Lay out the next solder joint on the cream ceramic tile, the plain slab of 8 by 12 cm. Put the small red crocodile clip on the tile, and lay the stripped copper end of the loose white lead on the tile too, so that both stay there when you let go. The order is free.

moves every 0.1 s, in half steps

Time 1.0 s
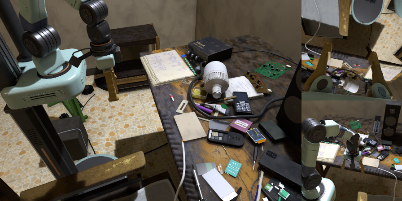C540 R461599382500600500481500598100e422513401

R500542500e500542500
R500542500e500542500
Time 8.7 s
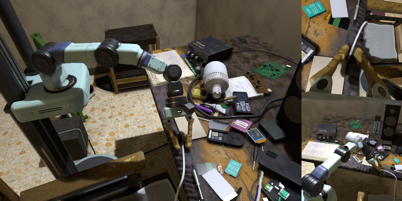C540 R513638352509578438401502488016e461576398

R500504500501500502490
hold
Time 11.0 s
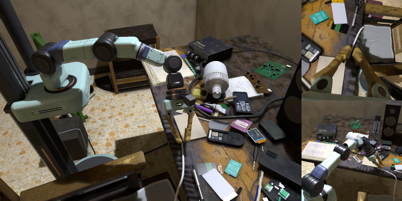C540 R513631351508578437401501488016e460571398

R497508463490498498500
R496508462490498498500
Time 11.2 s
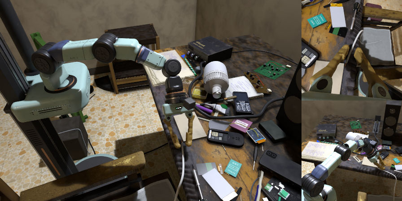C540 R513631349509576436401501488016e460571396

R497506472493500499500
R500502487
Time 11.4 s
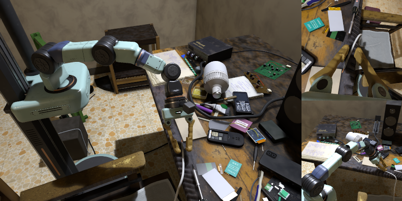C540 R513632344510574433401501487016e460572395

R500500496
hold
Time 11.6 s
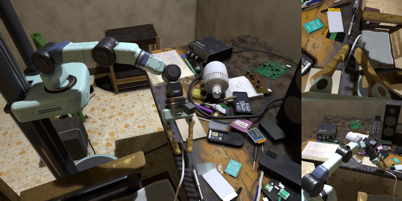C540 R513632344509573433401501487016e460573395

hold
R500514500
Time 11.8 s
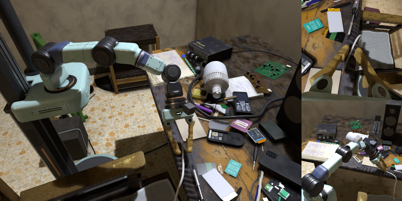C540 R513632344509573433401501487016e460573395

R500528500
R500530500
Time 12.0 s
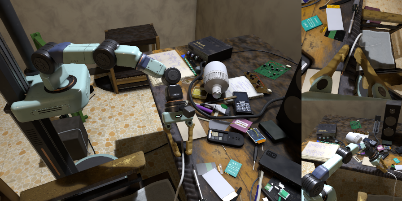C540 R513636344509573433401501487016e460575395

R500524500
R500514500
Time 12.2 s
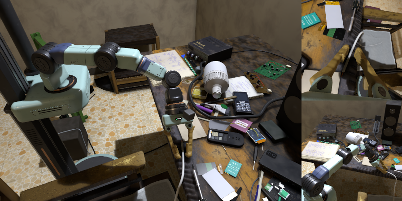C540 R512638344509573432401501487016e461577395

hold
hold
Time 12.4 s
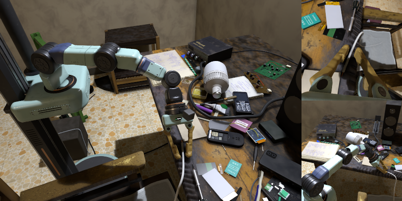C540 R512638344509573432401501487016e461578395

R500504500500500500490
hold
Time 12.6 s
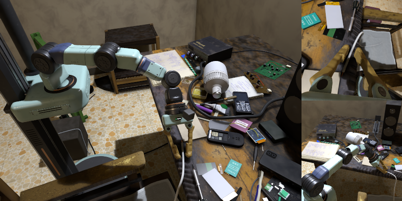C540 R512638344510573432401501487016e461577395

hold
hold
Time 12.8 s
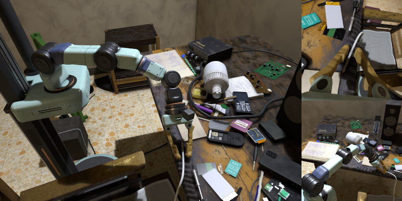C540 R512638344510573432401501487016e461577395

hold
R503504501
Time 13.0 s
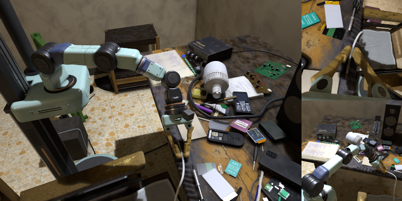C540 R512638344509573432401501488005e461577395

hold
hold
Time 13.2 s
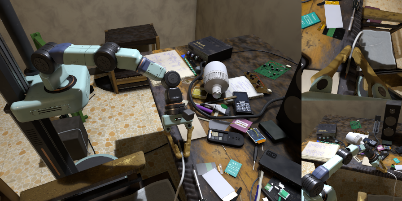C540 R512638344509573432401501488005e461577395

R503490501502500499497
R503478501
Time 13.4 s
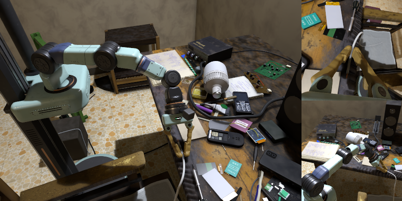C540 R513637344510573433401501487003e461577395

R504470503
R504472507
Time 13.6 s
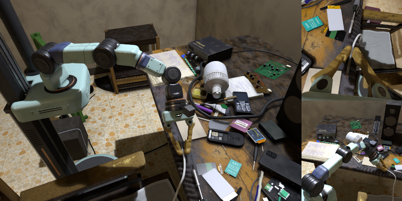C540 R513634344510573433401502487003e460574395

R504482507
R501494502498500501508
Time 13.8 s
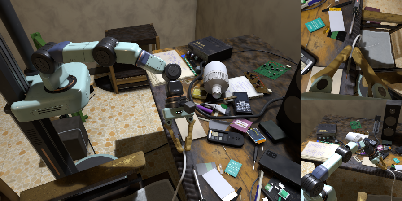C540 R513632345510573433401502488003e460573396

R500498500
hold
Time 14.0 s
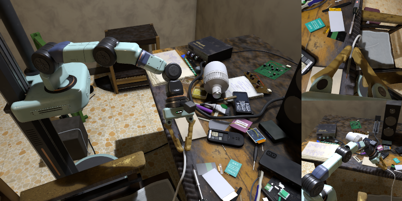C540 R513632345509573432401501488003e460573396

hold
hold
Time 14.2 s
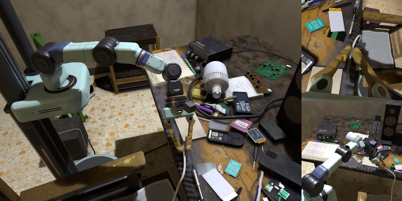C540 R513632345509573432401501488005e460573396

hold
hold
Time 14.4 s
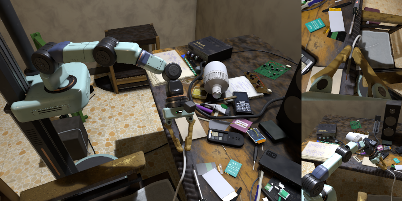C540 R513632345509573432401501488005e460573396

hold
R505500511501498497500
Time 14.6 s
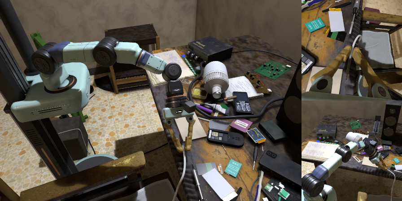C540 R513632345510573432401501487005e460573396

R512498525
R520496544499494494500
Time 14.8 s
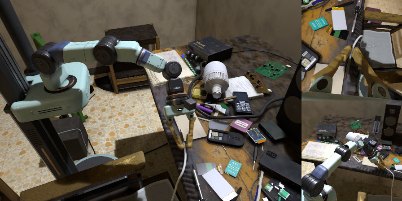C540 R515632348511573433401503486005e461573397

R526496556498492492500
R530498565499490489500
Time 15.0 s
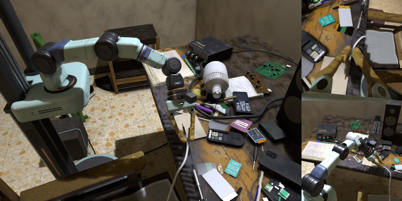C540 R517632353515572432401505484005e461571400

R532502564500492491500
R527508554501494493500
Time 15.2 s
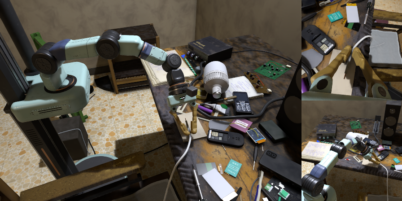C540 R521632361520571433402509480005e461571404

R519512538500496496500
R510516520
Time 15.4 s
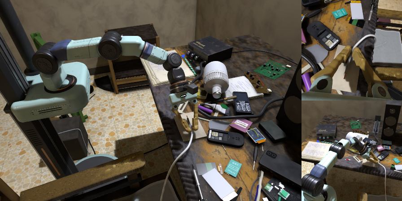C540 R522633365522571433403510479005e462573406

R504516507
R501510502
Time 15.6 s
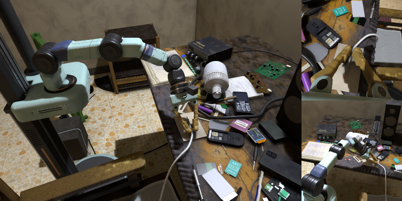C540 R522635365522571433403510479005e462575406

hold
hold
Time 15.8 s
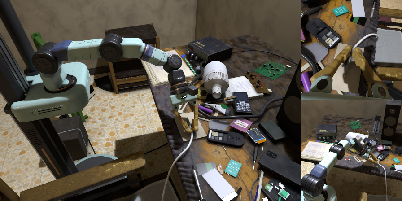C540 R523635365522571433403510479005e462575406

hold
hold
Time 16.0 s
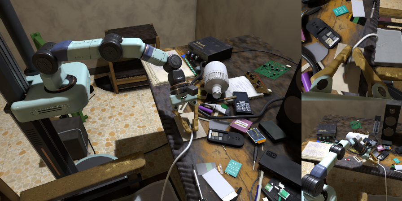C540 R523635365522571433403510479005e462575406

hold
hold
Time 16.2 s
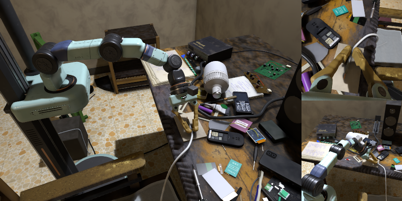C540 R523635365522571433403510479005e462575406

R500500500500500500517
hold
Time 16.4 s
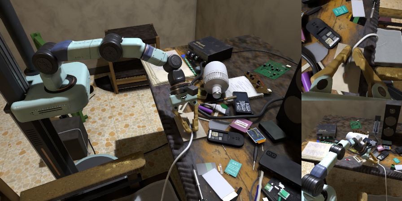C540 R522635365522571433403510479005e462575406

hold
hold
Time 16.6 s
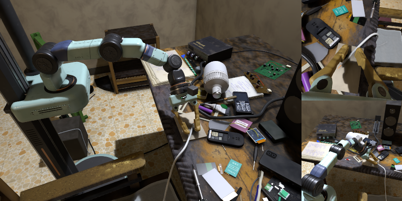C540 R523635365522571433403510479019e462575406

hold
hold
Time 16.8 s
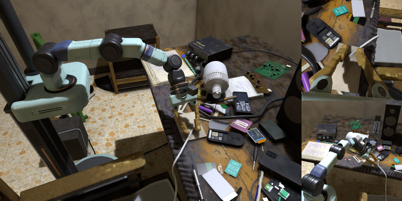C540 R523635365522571433403510479022e462575406

hold
R500490500
